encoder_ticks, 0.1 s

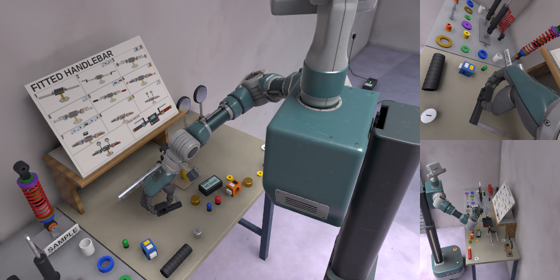R joints 57 38 -88 108 44 -47 26, 460 25 103, 0 -1 -100, 59 81 -1, 31, tips 14 22 124, 24 68 125, 6 68 125, -10 42 56, -22 42 51. Torso joints 769. Base. Camera -35 569 924, 39 -68 -62, -88 -47 -3
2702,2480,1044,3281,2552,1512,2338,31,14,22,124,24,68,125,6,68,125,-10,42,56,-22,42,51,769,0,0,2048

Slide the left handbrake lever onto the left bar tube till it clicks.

2771,2493,993,3254,2763,1583,2080,16,16,43,119,22,57,123,6,60,122,-10,43,56,-22,42,51,769,0,0,2048
